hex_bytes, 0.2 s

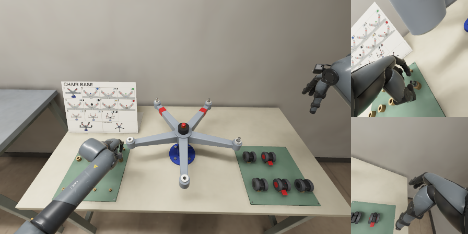R 492 345 459, 1 100 0, 42 0 91, 96, tips 17 -13 122, 29 106 123, 6 107 125, -18 107 121. L -282 669 441, 0 100 1, 0 1 -100, 11, tips 17 -27 108, 26 -65 109, 6 -44 75, -13 -40 66. Base. Head -10 43. Camera 716, 0 68 73, 100 0 0

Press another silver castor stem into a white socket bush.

8008008008008008000008008008008008008008008008008008008008057FA875800800800E27800800800800800800800800800800800800800800800800800
